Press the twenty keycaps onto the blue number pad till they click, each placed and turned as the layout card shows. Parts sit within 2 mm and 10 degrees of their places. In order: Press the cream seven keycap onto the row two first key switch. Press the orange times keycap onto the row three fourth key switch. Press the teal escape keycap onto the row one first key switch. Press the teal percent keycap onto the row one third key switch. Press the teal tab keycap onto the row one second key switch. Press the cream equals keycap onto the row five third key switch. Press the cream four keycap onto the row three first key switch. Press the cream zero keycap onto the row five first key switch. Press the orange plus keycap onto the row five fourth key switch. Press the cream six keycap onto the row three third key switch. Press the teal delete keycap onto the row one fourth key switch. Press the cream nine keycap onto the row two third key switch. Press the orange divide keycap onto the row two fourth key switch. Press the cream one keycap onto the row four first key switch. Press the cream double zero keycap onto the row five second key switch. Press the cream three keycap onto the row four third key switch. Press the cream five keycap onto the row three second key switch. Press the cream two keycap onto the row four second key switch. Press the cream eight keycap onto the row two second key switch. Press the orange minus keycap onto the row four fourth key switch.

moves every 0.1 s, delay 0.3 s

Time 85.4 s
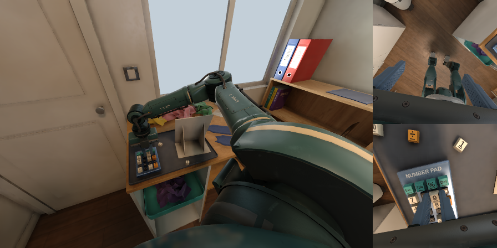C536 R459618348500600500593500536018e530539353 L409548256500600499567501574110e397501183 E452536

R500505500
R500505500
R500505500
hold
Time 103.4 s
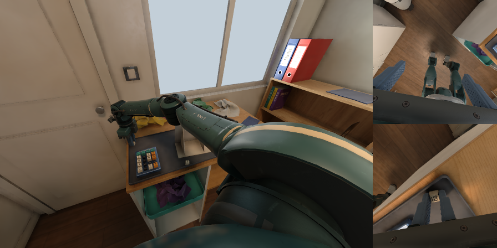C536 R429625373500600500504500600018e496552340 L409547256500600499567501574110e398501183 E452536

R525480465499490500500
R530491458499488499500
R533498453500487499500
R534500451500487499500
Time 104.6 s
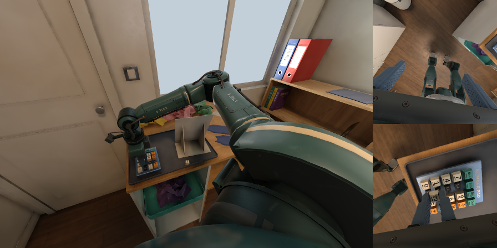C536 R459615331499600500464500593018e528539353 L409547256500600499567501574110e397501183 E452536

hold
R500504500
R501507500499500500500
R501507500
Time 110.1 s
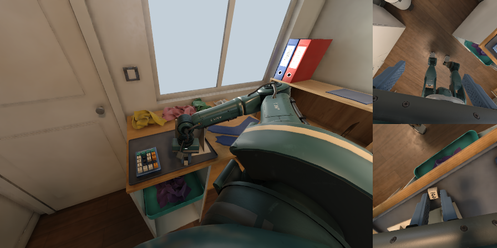C536 R502626343500600500400500498022e573545345 L409548256500600499567501574110e397501183 E452536

hold
hold
R500500500500500500497
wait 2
R500487500
R497475500
R482469498500496500500
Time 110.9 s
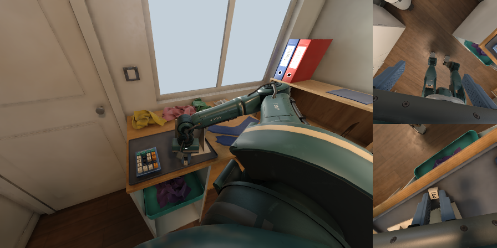C536 R502626343500600500400500498018e573545345 L409548256500600499567501574110e397501183 E452536

R465472496500491500500e468486514
R450482495500488500500e449484519
R443493495500486499500e438486518
R441500494500485500500
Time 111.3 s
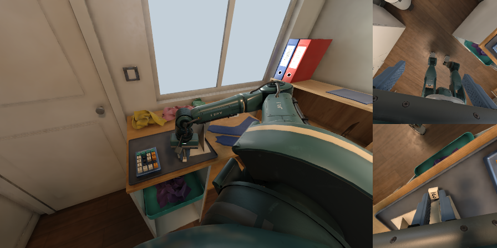C536 R495614342499600500400499492018e568542347 L409548256500600499567501574110e397501183 E452536

R444502494500486500500
R455506495500489500500
R469509496500492500500
R483507499500495501500
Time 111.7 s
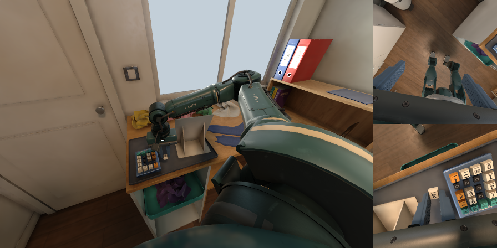C536 R474612340500600500404500474018e542538353 L409548256500600499567501574110e398501183 E452536

R494503500
R499501501
hold
hold
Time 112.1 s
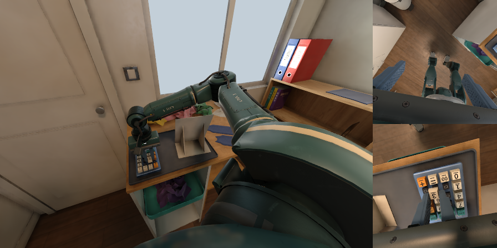C536 R462615339501600500407501464018e533539353 L409548256500600499567501574110e398501183 E452536

hold
R501502500
R500505500
R500506500
R500505500
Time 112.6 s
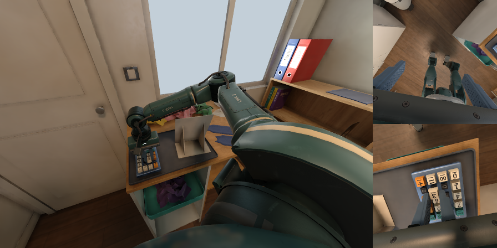C536 R462616339500600500407500464018e533539353 L409548256500600499567501574110e397501183 E452536

R500503499
R500502499
hold
R500501500
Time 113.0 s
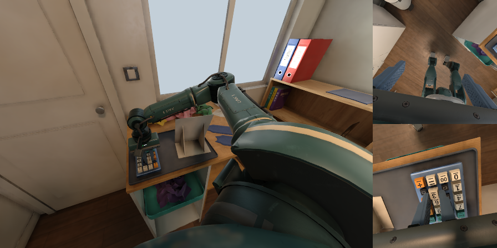C536 R462618339500600500407500464018e532540353 L409548256500600499567501574110e397501183 E452536

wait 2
R500501500499500501503
hold
R500499500500500500500
R501497500
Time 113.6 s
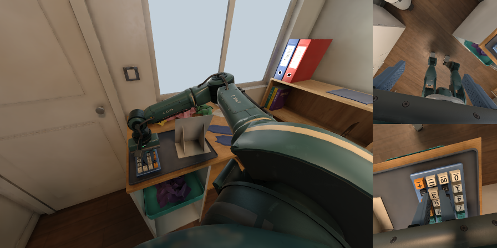C536 R462618339500600500407500464018e532540353 L409548256500600499567501574110e397501183 E452536

R500496500
hold
hold
hold
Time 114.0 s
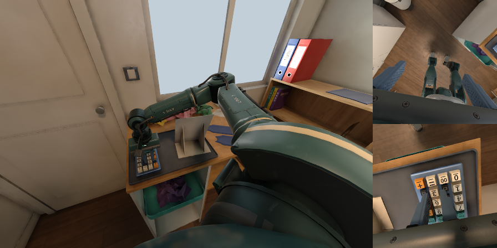C536 R462617339500600500407500464021e533540353 L409548256500600499567501574110e397501183 E452536

R501500498500500500479
R502500496500499500500
R502501497
hold
R500503499
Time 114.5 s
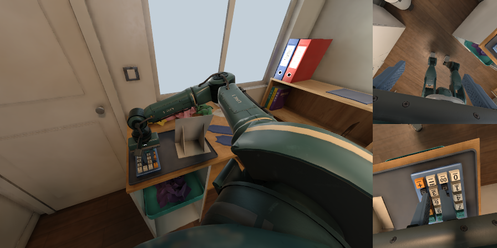C536 R462617338500600500407500463006e533540353 L409548256500600499567501574110e397501183 E452536

R500504499
R500505500
R500505500
hold
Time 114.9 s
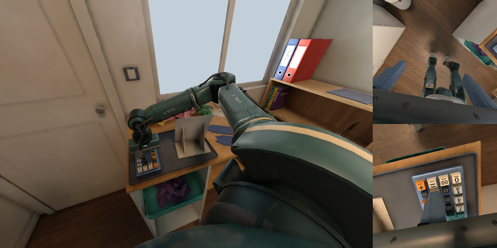C536 R462618337500600500407500463000e533540353 L409548256500600499567501574110e397501183 E452536

hold
R500500500
R500495501
R500488503500502500500
R499484509500506500500
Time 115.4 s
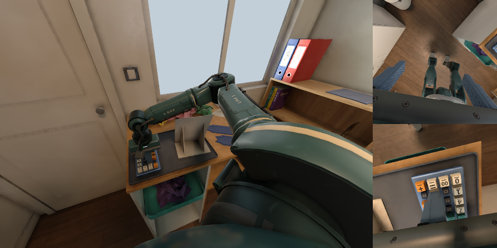C536 R462618338500600500407500463000e533540353 L409548256500600499567501574110e397501183 E452536

R497488528501518500500e504494500
R496494548501531501530e503497500
R501498561501540500500e503499500
R509500564502544500500e505500500
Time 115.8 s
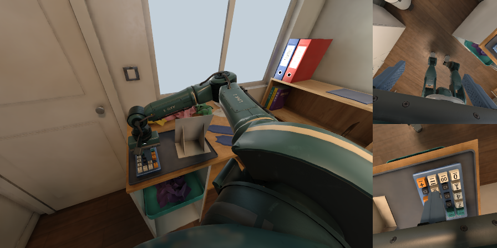C536 R462613340500600500405500469000e534538353 L409548256500600499567501574110e397501183 E452536

R522499561502546500500
R536500555501545500500
R546500548500545500500
R550500542500547500500
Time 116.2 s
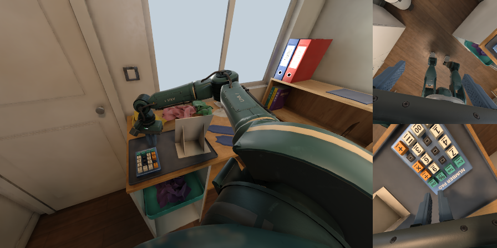C536 R464612366500600502404500528022e537538353 L409548256500600499567501574110e397501183 E452536

R547500535500551500500
R544500528501551500500
R545500519500541500500
R546501512500528500500e532499492
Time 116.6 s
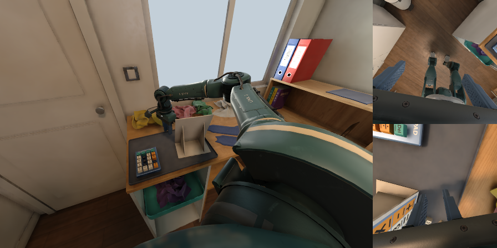C536 R485612387501600500453500588030e549540352 L409548256500600499567501574110e397501183 E452536

R536506505500511501500
R522511500500499501500
R510510498500495500500
R503506499
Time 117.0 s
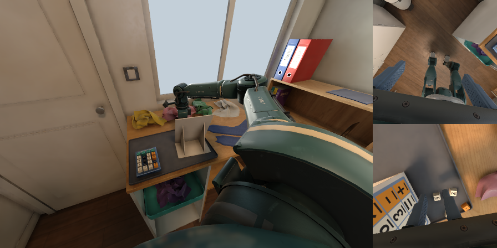C536 R502613393501600500494500600030e562541350 L409548256500600499567501574110e397501183 E452536

hold
hold
hold
R499511501500500500494
